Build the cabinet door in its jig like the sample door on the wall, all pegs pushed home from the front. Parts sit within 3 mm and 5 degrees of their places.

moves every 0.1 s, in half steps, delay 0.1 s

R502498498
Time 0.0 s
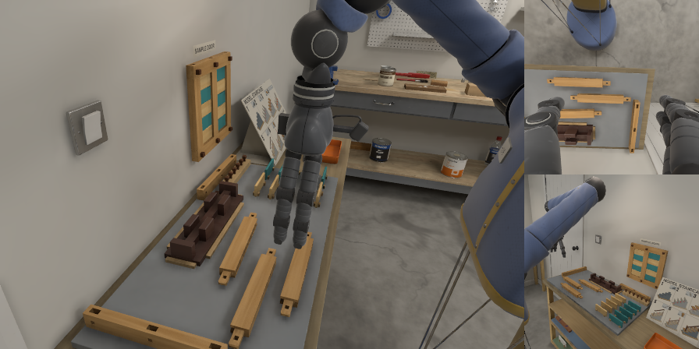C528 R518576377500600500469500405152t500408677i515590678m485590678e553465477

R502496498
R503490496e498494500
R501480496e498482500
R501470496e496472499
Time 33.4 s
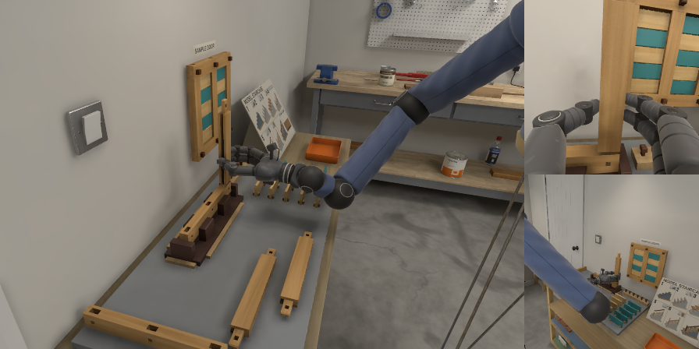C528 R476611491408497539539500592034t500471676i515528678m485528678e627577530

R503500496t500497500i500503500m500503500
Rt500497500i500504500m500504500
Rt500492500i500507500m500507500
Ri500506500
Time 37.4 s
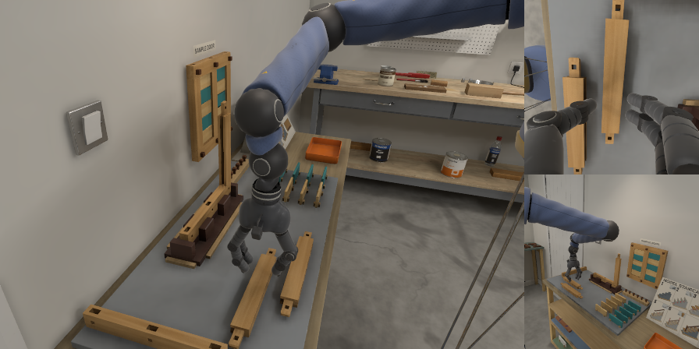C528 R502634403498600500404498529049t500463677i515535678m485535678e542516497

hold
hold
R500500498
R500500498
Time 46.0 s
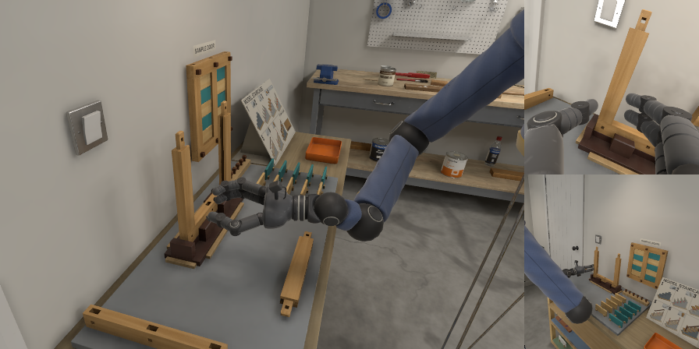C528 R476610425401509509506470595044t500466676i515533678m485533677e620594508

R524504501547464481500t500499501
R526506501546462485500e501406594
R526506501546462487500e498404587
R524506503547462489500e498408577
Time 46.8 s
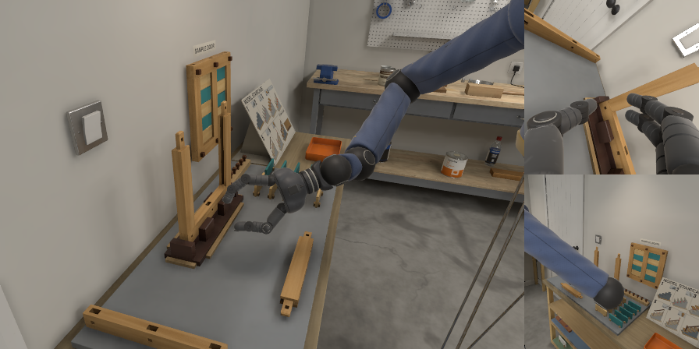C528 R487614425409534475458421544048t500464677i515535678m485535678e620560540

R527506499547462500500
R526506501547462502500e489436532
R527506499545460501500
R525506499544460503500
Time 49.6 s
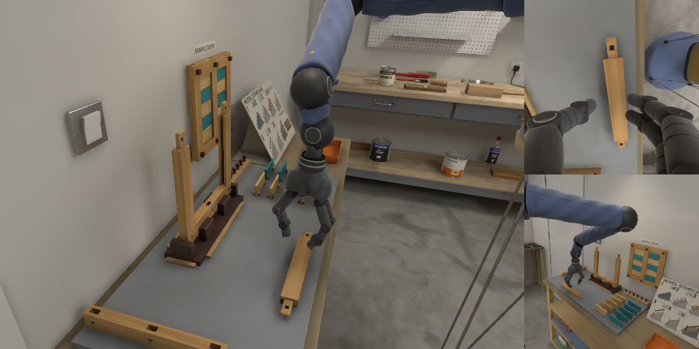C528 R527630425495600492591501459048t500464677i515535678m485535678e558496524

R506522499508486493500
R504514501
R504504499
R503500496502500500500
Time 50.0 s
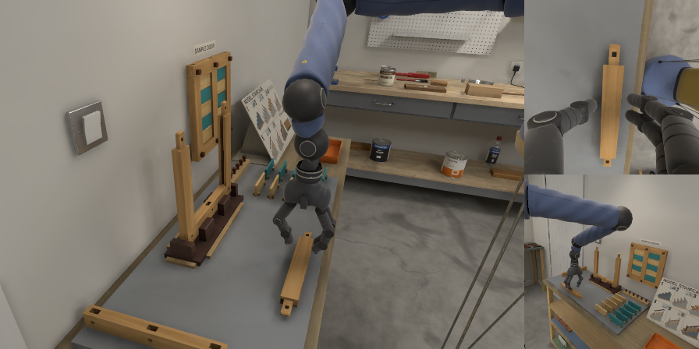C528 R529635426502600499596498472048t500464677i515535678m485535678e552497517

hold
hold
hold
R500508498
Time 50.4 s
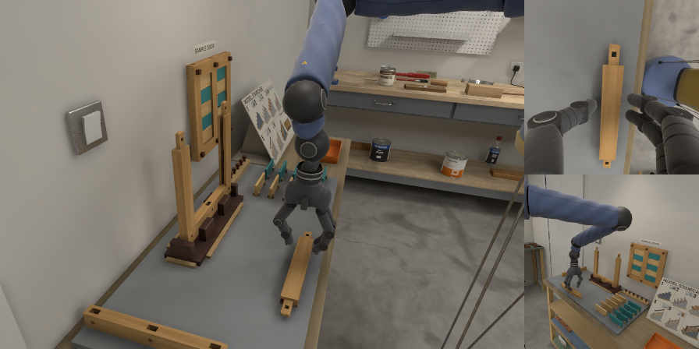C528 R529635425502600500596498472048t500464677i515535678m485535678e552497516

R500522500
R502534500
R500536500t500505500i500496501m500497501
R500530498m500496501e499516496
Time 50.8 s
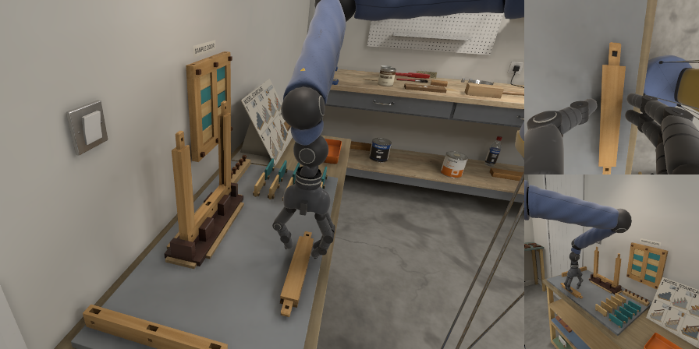C528 R529640426502600500596498472048t500464677i515535678m485535678e552501516

R501522496t500505500i500495500m500496500e499512496
Rt500505500i500494500m500494500
Rt500505500i500494500m500494500
R502498500t500501500i500499500
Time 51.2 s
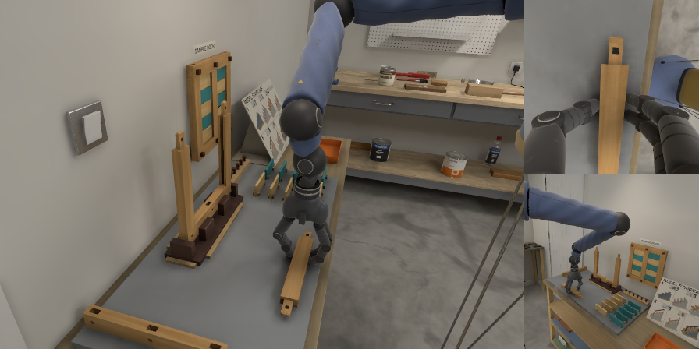C528 R529645426502600500596498472038t500469677i515530678m485530678e551503515

Rt500509497i500493498m500494498
Rt500519493i500486495m500487495
Rt500527489i500480493m500481493
R501490496t500525490
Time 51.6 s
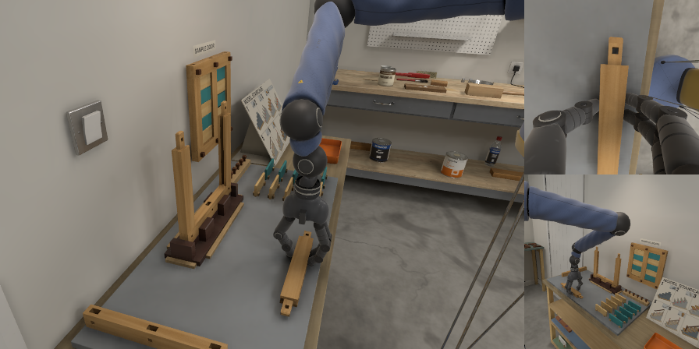C528 R529645426502600500596498472034t500471676i515528678m485528678e551504515

R501480496t500525491
R500462498i500481494
R500444500498502502500m500481494
R495440503492504509500
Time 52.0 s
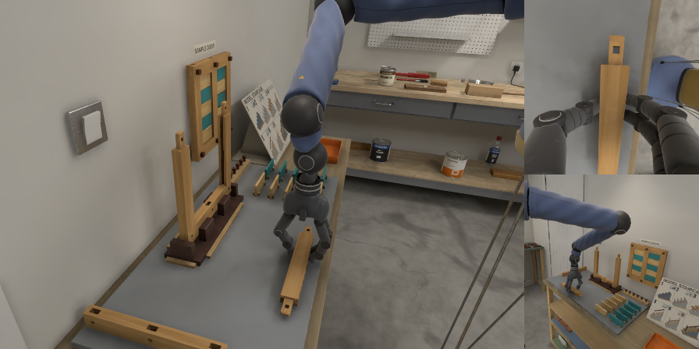C528 R529641426501600500596498472033t500472676i515527678m485528678e551501516

R488446508482508519500
R485460515474512527500e591488595
R482472519469514530500e608500600
R478478518467516532500e624520601
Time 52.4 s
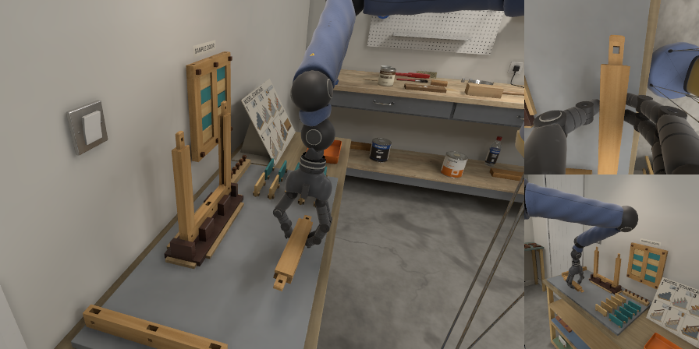C528 R526631428489599489594507466032t500473676i515527678m485528678e563496529

R473478521467518532500e640540603
R471476523466518534500e648552592
R466472526464520535500e651552581
R461466531462524535500
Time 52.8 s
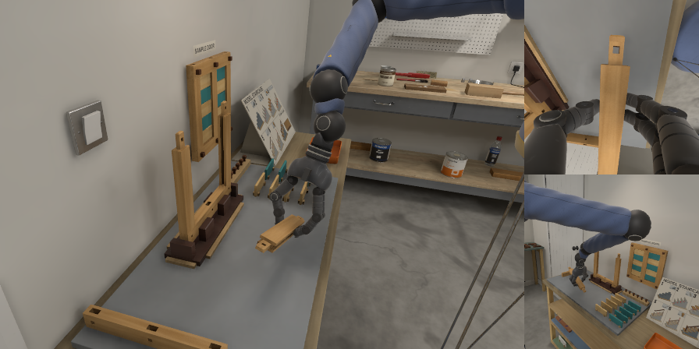C528 R520626432465588470586518452032t500473676i515527678m485528678e589502549

R454464535460530535500
R448462536460534535500
R445460538464536533500
R443458537467540532500e562556507
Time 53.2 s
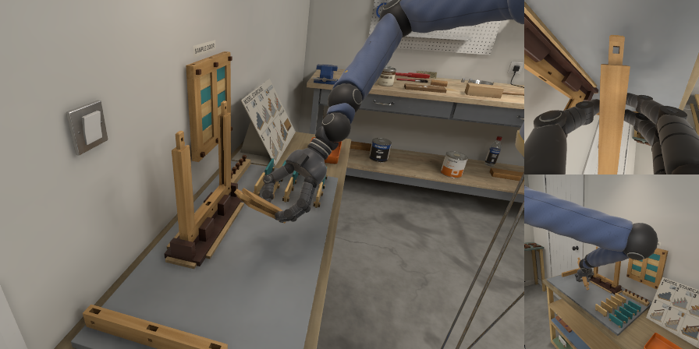C528 R509618438438567458569520430032t500473676i515527678m485528678e614512559

R446460536471542533500e540562496
R448462532473544533500e521572486
R451464529477546532500
R456466524481548533500
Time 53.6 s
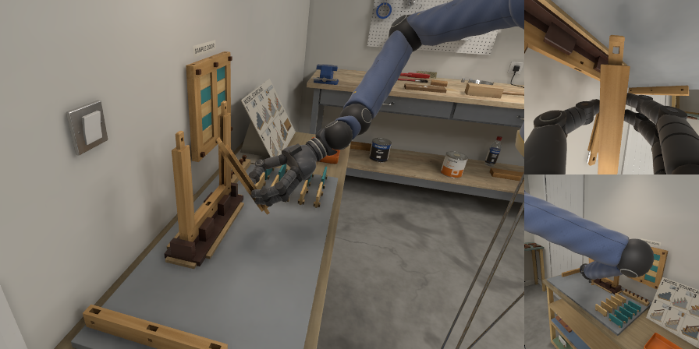C528 R498610446418546466545516412032t500473676i515527678m485528678e623524558

R463472519485550534500
R466478515487550532500e462628427
R469480514489548532500e452632408
R467482513491548533500e448634395
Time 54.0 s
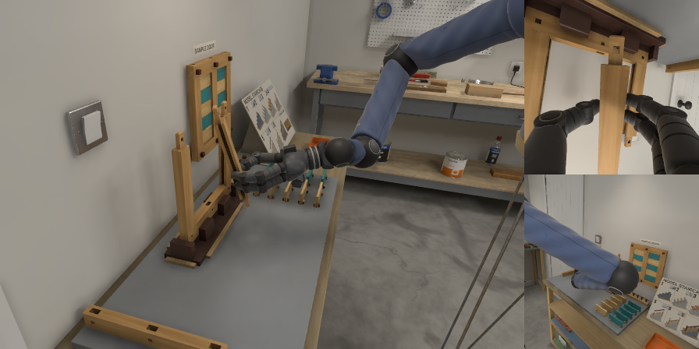C528 R487602452402520496506508400032t500473676i515527678m485528678e618546548

R467494511494542527500e462624396
R461502510496532522500e482602410
R463506511497520514500e497570438
R472510508499510506500e503540466
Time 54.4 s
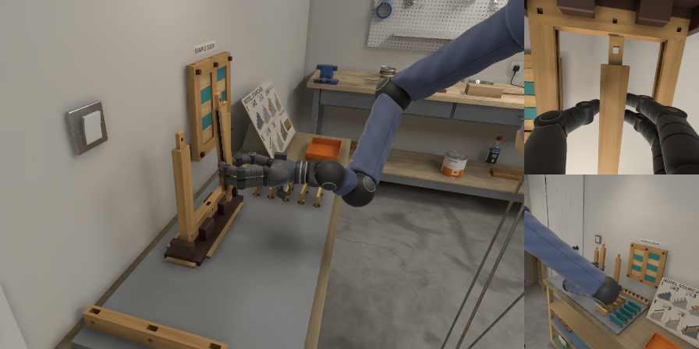C528 R479599457403502522478501403032t500473676i515527678m485528678e610569529

R483508505e503520484
hold
hold
hold
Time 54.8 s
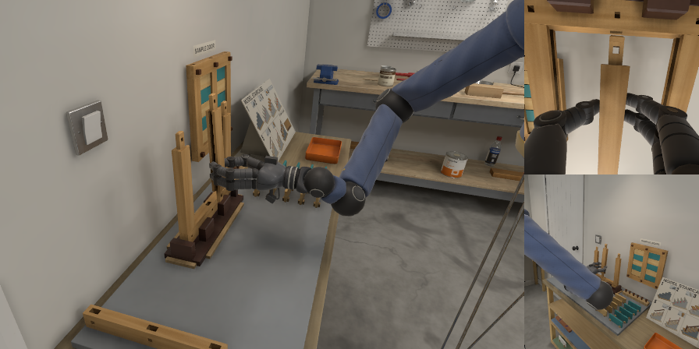C528 R474601458404500527473499404032t500473676i515527678m485528678e611575525

hold
R494498499502500502500e504502499
R485500501e511508496
R477504503503498505500e513512495
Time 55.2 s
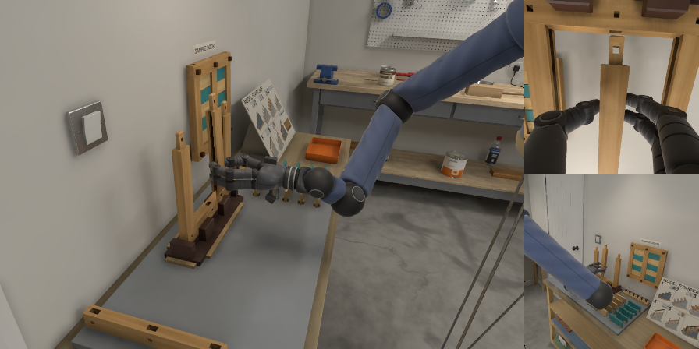C528 R473601458404499527473500404032t500473676i515527678m485528678e611575524

R472506506503496507500e507508497
R476510505
R485512503502498502500
R494514499
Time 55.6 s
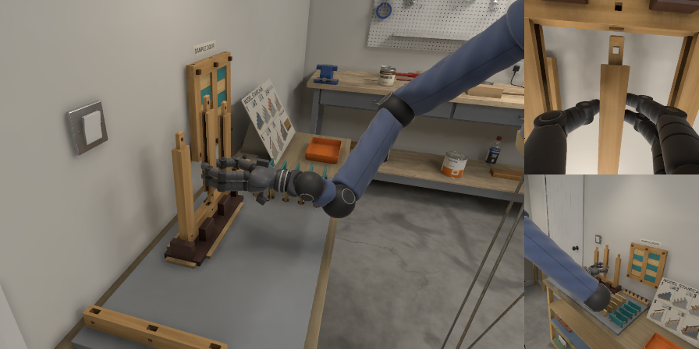C528 R468603460403496525475500403032t500473676i515527678m485528678e612578523

R498514498
R501510496
R502508498
hold
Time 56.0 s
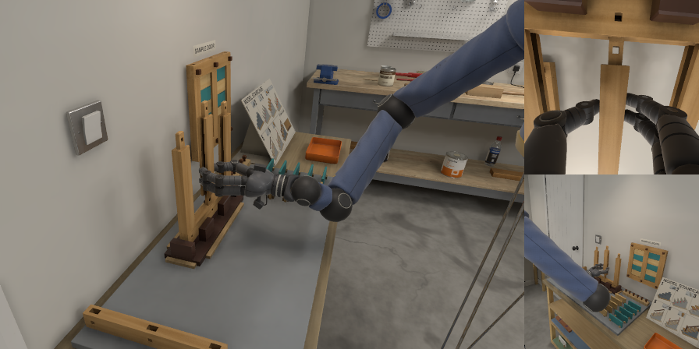C528 R467606460403495525475500403032t500473676i515527678m485528678e612579521

hold
R501496496
hold
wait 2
R502504498
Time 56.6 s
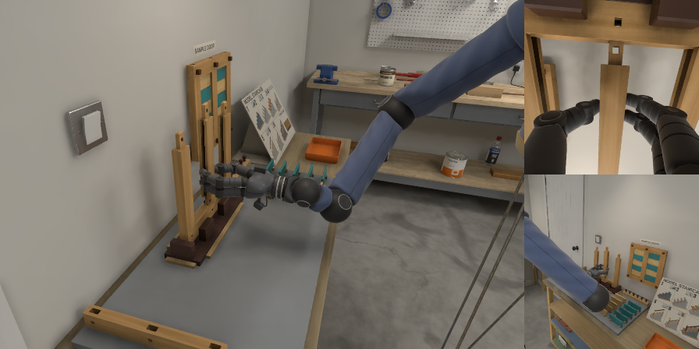C528 R467607460403495525475500403032t500473676i515527678m485528678e612579521

R500512498
R501522496
R501528496t500518494i500485496m500485495e497506493
R502526498t500506498i500495499m500495499
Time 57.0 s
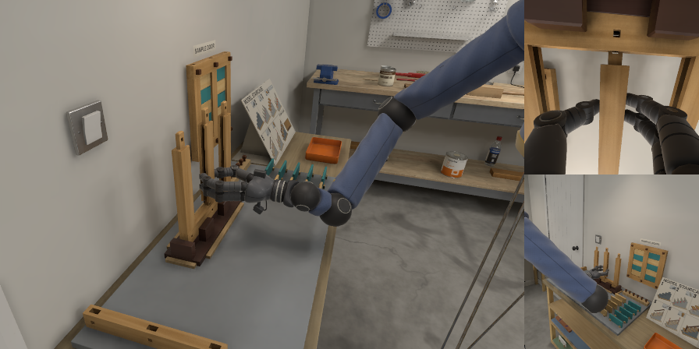C528 R467612460403495525475500403032t500473676i515527678m485528678e612580520

R500516498t500499500i500501500m500501500
Rt500498500i500502500m500502500
Rt500497500i500503500m500503500
R502498498t500497500i500504500m500504500
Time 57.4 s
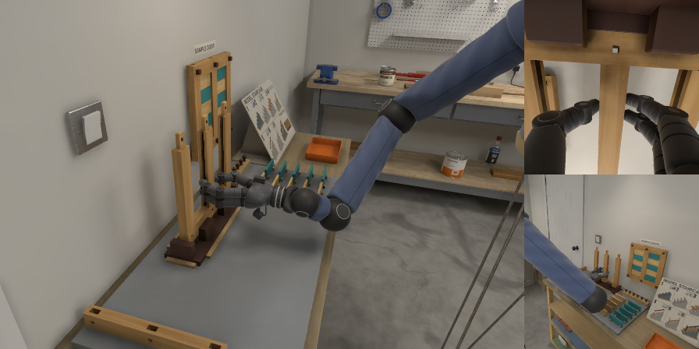C528 R467615460403495525475500403037t500470676i515529678m485530678e612581519

Rt500491500i500508500m500507500
Rt500493500
hold
hold
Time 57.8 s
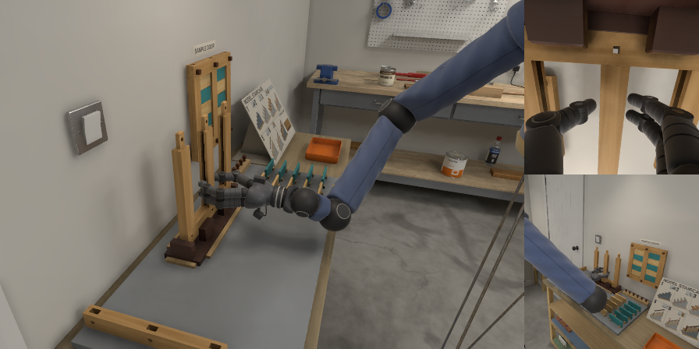C528 R467615460403495525475500403052t500462676i515537678m485536678e612581519

R507496495
R518498493t500499500
R537496489
R560492486500498498500t500500501i500499500m500499500e551512511
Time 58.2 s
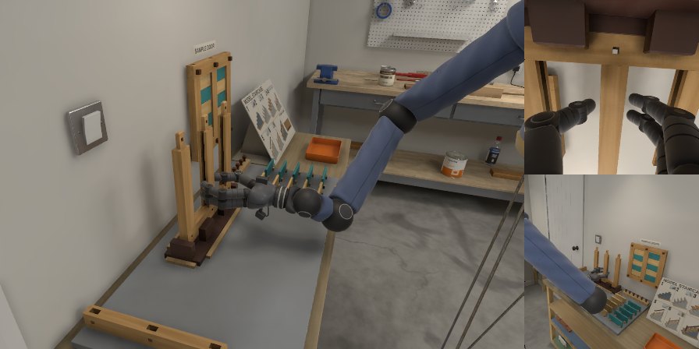C528 R469615460403495525475500403054t500461676i515538678m485537678e613582519

R569488492504492491500t500509500i500491500m500491500e570494537
R566484508510484482500t500512500i500488500m500488500
R552488523514478474500t500512500i500488500m500488500
R538494532515474466500t500511500i500488500m500488500
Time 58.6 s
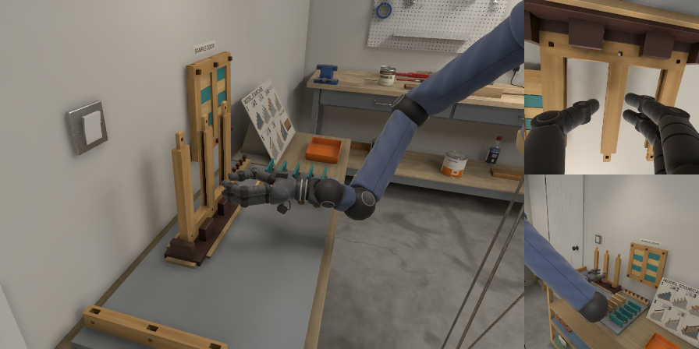C528 R483613460402504517483507402036t500470677i515529678m485529678e625579527

R529498539516470462500t500504499i500496499m500497499
R526498542518468463500t500501500i500499500m500499500
R527500547520466461500t500503499i500497499m500497499
R529502549520466461500t500512496i500491497m500490497
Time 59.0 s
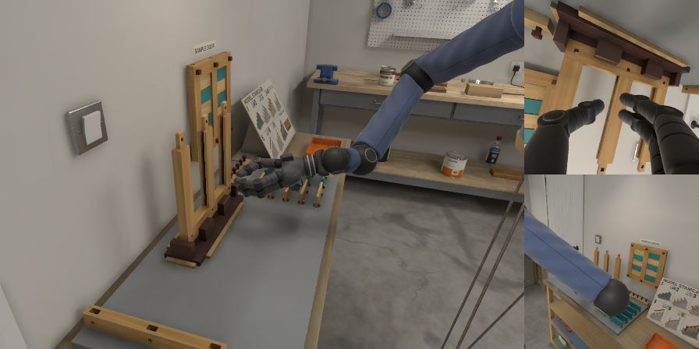C528 R489614468404529499507521402024t500476676i515523678m485523678e635555548

R528502553520468461500t500501500i500498500m500499500
R525504554522466462500t500502500i500498500m500498500e519382547
R523506558525464460500t500507498i500494499m500494499
R519508563525464458500t500501500i500500501m500500501
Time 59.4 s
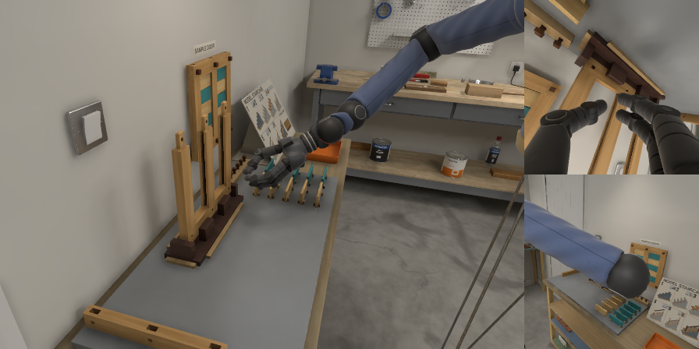C528 R495616479417554485536531412014t500482675i515518677m485518677e642530561

R517510567527466457500t500505499i500496499m500496499
R515510566527466457500t500493503i500504502m500504502
R511512566528466455500
R507512563528466455500m500504501
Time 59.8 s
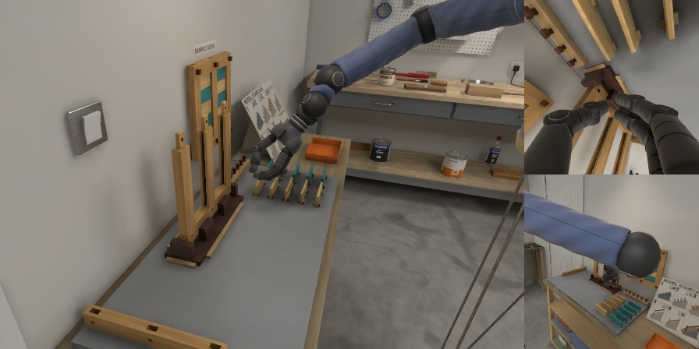C528 R500620493441578480565531431010t500483675i515516677m485516677e639515565

R504512560528468453500
R500514557528468453500i500501500e379466473
R497514554529470451500
R495516552526472452500
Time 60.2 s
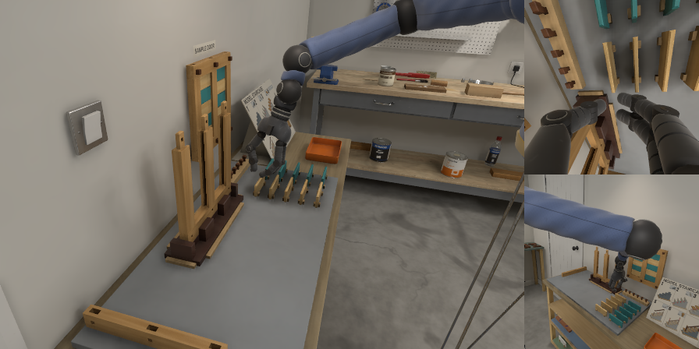C528 R502625506474595486588518455017t500479677i515519678m485519678e620508562

R495518544523476458500
R497522532519482469500
R498518518512490482500
R501512506506496491500
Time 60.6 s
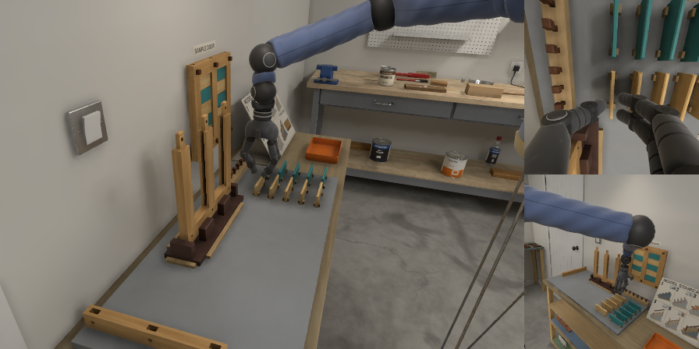C528 R502630515500600497596499471017t500479677i515519678m485519678e597505553

R502504500
hold
hold
hold
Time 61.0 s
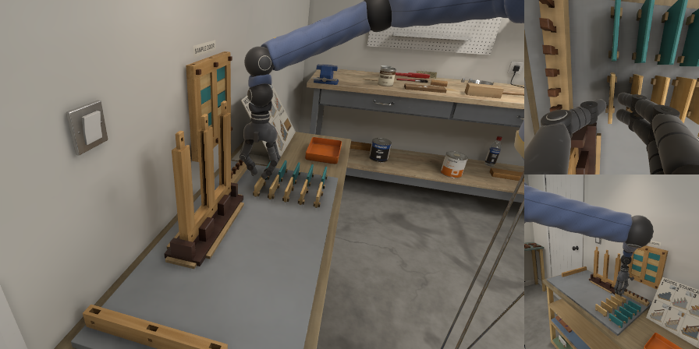C528 R502632515503600499596497472017t500479677i515519678m485519678e594506551

R500504498
R500514498502500498500
R503526496
R503532496t500504500i500495500m500496500
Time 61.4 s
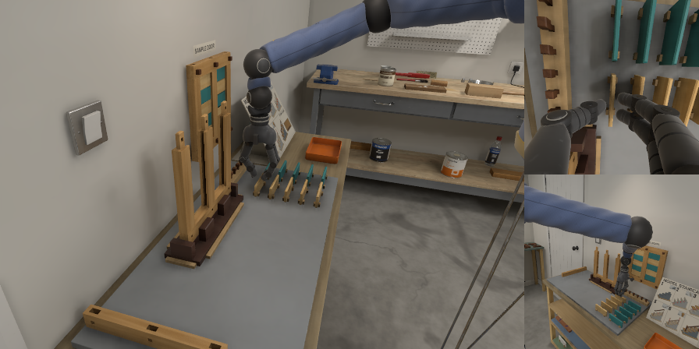C528 R501634515504600499596496472017t500479677i515519678m485519678e592507550

R503528496t500505500
R500520498t500505500i500495500m500496500
R500510498t500505500i500494500m500495500
Rt500505500i500495500
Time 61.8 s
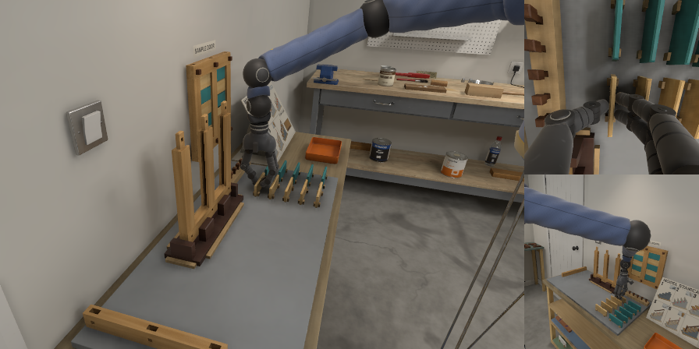C528 R502641515504600500596496472008t500484677i515514678m485515678e591510549

Rt500501500i500499500m500495500
Rt500502499i500497499m500499500
R503494496t500505497i500495497m500497498
R503486496t500509496i500493497m500496498
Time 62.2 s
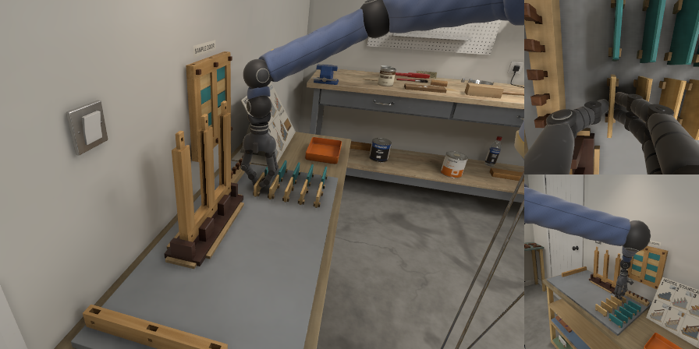C528 R502641515504600500596496472005t500485677i515513679m485513679e591510549

R500472498m500495497
R501450494m500495498
R503430486e501468506
R507418467e499458506
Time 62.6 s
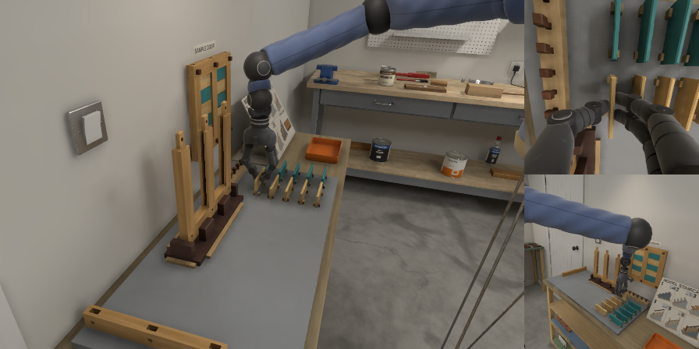C528 R502633515503600500596497472004t500486676i515512678m485513678e593508550

R507416446e489440502
R509416428e482442496
R509416418e474452488
R504418413
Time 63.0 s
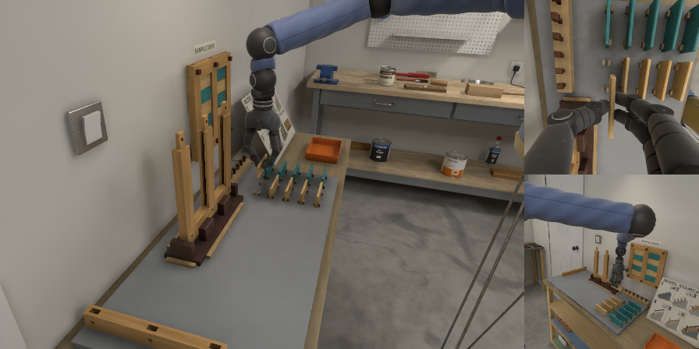C528 R503616503503600500596498472004t500486676i515512678m485513678e591496551

R498418414e452406474
R493422415e444380464
R486410409e440374453
R482412410e445398450
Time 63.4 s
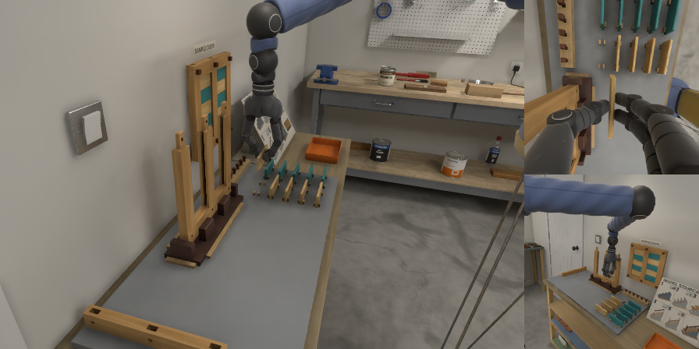C528 R502599485503600500596498472004t500486676i515512678m485513678e583479546

R476424419e456438458
R467426422e454460456
R461428420e451464451
R452428416e444436433
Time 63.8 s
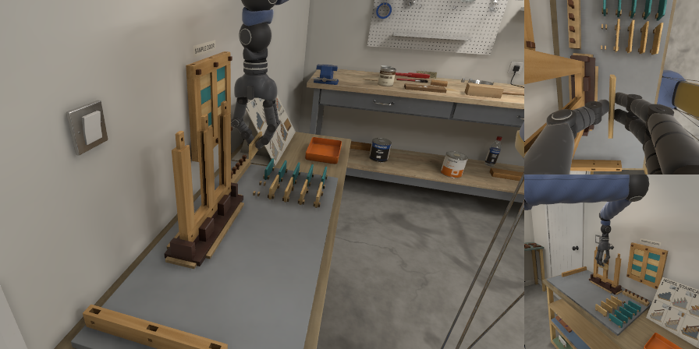C528 R496583468503600500596497472004t500486676i515512678m485513678e572462536

R444430417e442432425
R437432419e445444423
R434440427e448444418
R430448443e455452423
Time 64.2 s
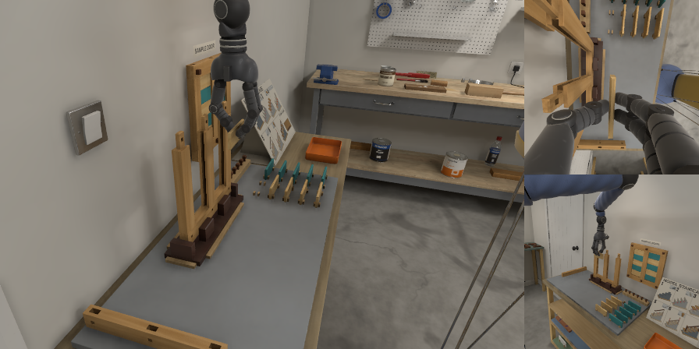C528 R483569451504600500596496472004t500486676i515512678m485513678e560449520

R434458456e461474435
R448472473
R464484488
R482492496
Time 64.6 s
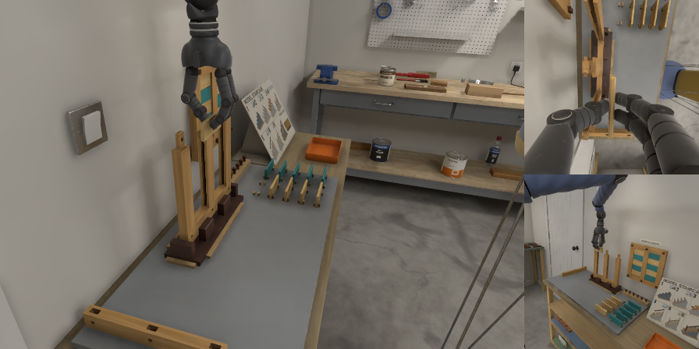C528 R470561443504600500596496472004t500486676i515512678m485513678e551441505

R496496497500500502500
hold
hold
R488498500500502500500
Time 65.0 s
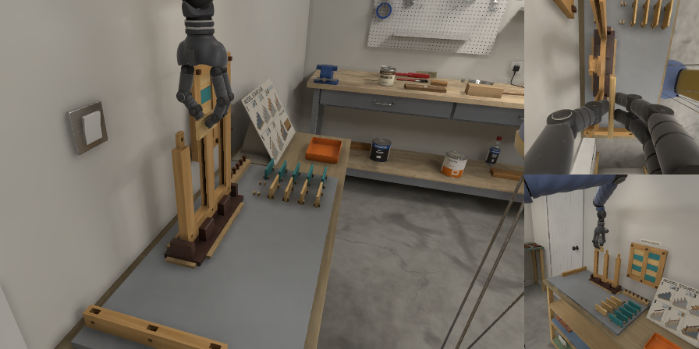C528 R469561443503600499596497472004t500486676i515512678m485513678e550441504

R473500504
R463506509500502500500
R461512508500504500500
R476522505
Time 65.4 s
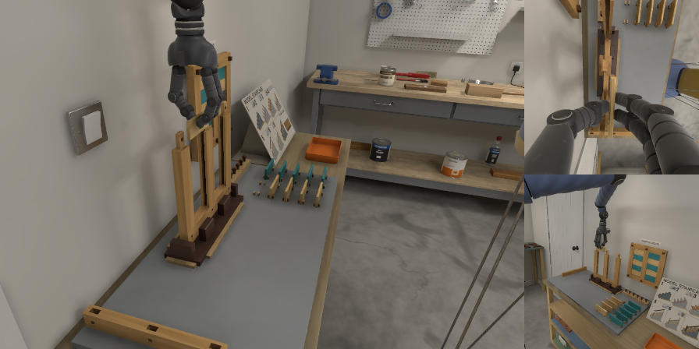C528 R462562445504600499595496470004t500486676i515512678m485513678e548443501

R492532500
R500542498502500502500
R503548496503500505500e490532500
R505552495505500513500e500526512
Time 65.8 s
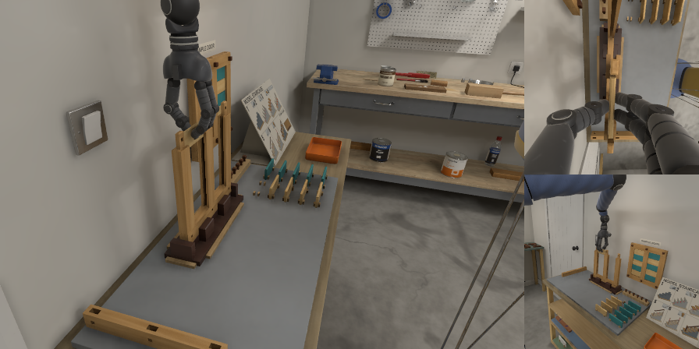C528 R460571446503600499595496469004t500486676i515512678m485513678e545448500

R507552495507500524500e509524526
R509554496508500530500
R509552498510500533500
R509556496510500533500
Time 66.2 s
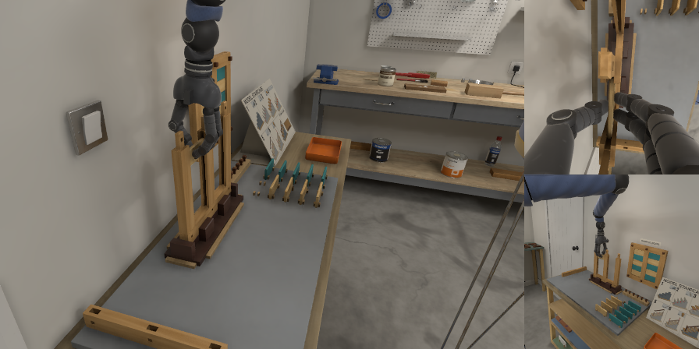C528 R460583446486599505594515469004t500486677i515512678m485513678e547452505

R507560495508500528500
R505574495505500517500e496548509
R503584496e488558500
R501590496499500504500e486566497
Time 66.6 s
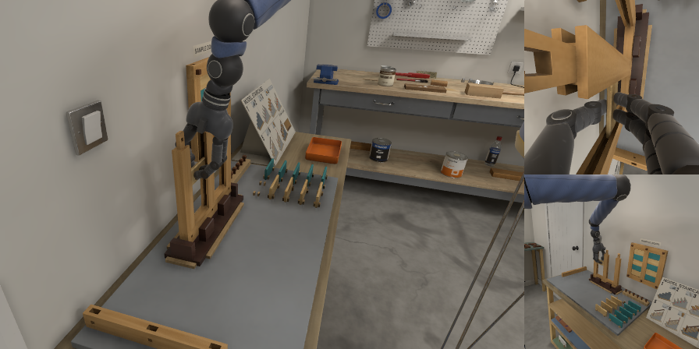C528 R461598445471595510590531471004t500485677i515512678m485512677e547460508

R502590498e487566495
R504584501
R502570498t500507497i500496499m500497499
R502546498t500502499i500499500m500499500
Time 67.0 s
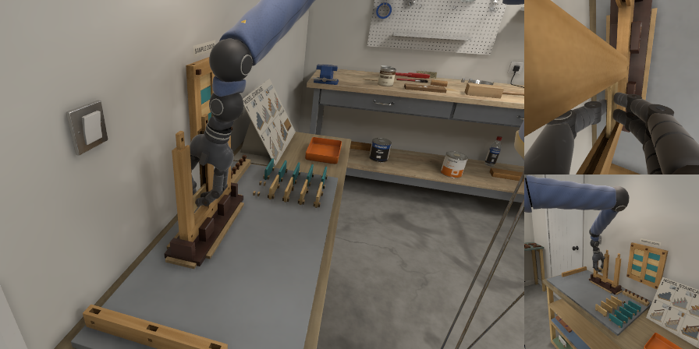C528 R461617446470595510590532470004t500485677i515512678m485512677e544473507

R501524496t500499500i500501500m500501500
R503508496t500498500i500502500m500502500
Rt500497500i500503500m500503500
Rt500496500i500505500m500505500
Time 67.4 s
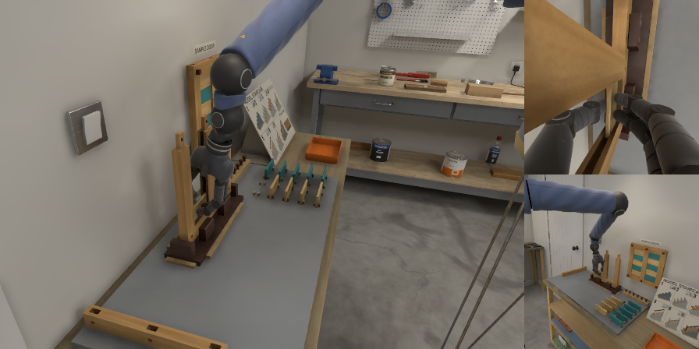C528 R461622445469595509590532470008t500483677i515513678m485514677e544479506

Rt500494499i500508500m500506500
Rt500496499m500505500
hold
R501494496m500502501
